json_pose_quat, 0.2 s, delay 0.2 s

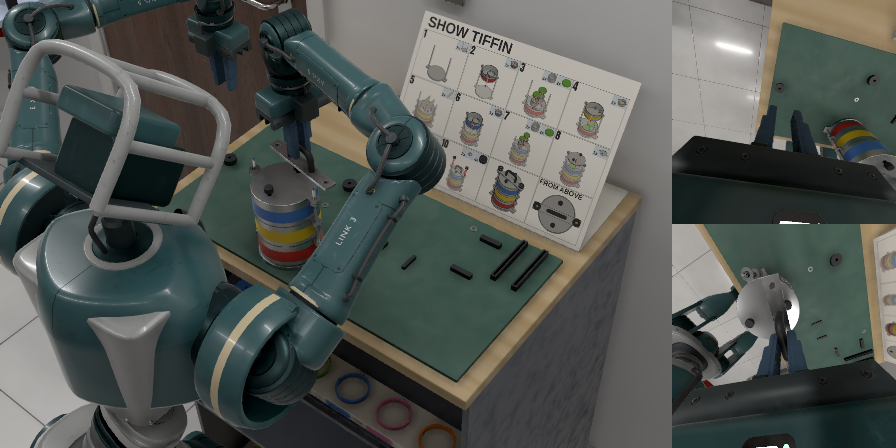R 410 40 230, 0 -2 -100, 98 -22 0, 11. L 512 308 199, 1 0 -100, -1 -100 0, 21. Base. Camera -457 -809 1177, 55 49 -68, 63 -77 -6
{"right": {"position": [0.410, 0.040, 0.230], "rotation": [0.006, 0.782, 0.624, -0.006], "gripper": 0.011}, "left": {"position": [0.512, 0.308, 0.199], "rotation": [0.002, -1.000, 0.006, -0.003], "gripper": 0.021}, "base": [0.000, 0.000, 0.000]}

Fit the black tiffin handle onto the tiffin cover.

{"right": {"position": [0.396, 0.060, 0.223], "rotation": [0.003, 0.728, 0.686, -0.002], "gripper": 0.000}}
